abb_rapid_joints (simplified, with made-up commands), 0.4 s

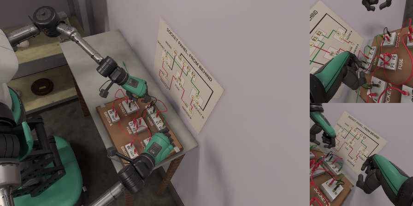R joints 145 100 -122 108 114 -31 -29, 568 -391 170, 53 24 -81, 74 34 58, 5, tips 17 32 106, 18 62 108, 6 44 75, -10 40 66, -21 39 59. L joints 120 6 -100 81 73 -50 40, 591 -166 117, 20 0 -98, -70 69 -15, 5, tips 17 -32 106, 18 -62 108, 7 -44 74, -10 -40 66, -22 -39 60. Torso joints 153. Base. Camera 312 -644 900, 35 46 -82, 87 -48 10
T_ROB_R: MoveAbsJ [145.2,100.2,-121.6,108.3,114.5,-31.5,-29.1], v10, fine, tool0;
T_ROB_R: g_MoveTo 5.2;
T_ROB_R: Set_thumb [17.4,32.3,106.1];
T_ROB_R: Set_index [18.1,61.5,107.6];
T_ROB_R: Set_middle [6.3,43.5,74.6];
T_ROB_R: Set_ring [-10.3,40.3,66.1];
T_ROB_R: Set_little [-21.2,39.2,59.4];
T_ROB_L: MoveAbsJ [120.5,5.9,-100.1,80.9,72.9,-50.3,40.1], v10, fine, tool0;
T_ROB_L: g_MoveTo 5.4;
T_ROB_L: Set_thumb [17.4,-32.4,106.3];
T_ROB_L: Set_index [17.8,-62.0,107.8];
T_ROB_L: Set_middle [6.5,-43.7,74.0];
T_ROB_L: Set_ring [-9.7,-40.0,66.1];
T_ROB_L: Set_little [-21.6,-38.8,59.5];
Set_torso [152.6];
Set_base [0.0,0.0,0.0];

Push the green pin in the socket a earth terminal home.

T_ROB_R: g_MoveTo 4.8;
T_ROB_R: Set_thumb [17.4,32.2,106.0];
T_ROB_R: Set_index [18.0,61.6,107.6];
T_ROB_R: Set_middle [6.2,44.4,74.2];
T_ROB_R: Set_ring [-10.4,40.5,66.5];
T_ROB_R: Set_little [-21.7,39.2,59.0];
T_ROB_L: MoveAbsJ [123.8,-2.6,-103.0,77.6,67.2,-63.3,58.9], v100, fine, tool0;
T_ROB_L: g_MoveTo 5.5;
T_ROB_L: Set_thumb [17.3,-32.4,106.3];
T_ROB_L: Set_index [18.1,-62.2,107.5];
T_ROB_L: Set_middle [5.7,-43.5,73.9];
T_ROB_L: Set_ring [-9.8,-40.2,65.3];
T_ROB_L: Set_little [-21.4,-38.7,59.5];
Set_base [0.0,0.2,0.0];
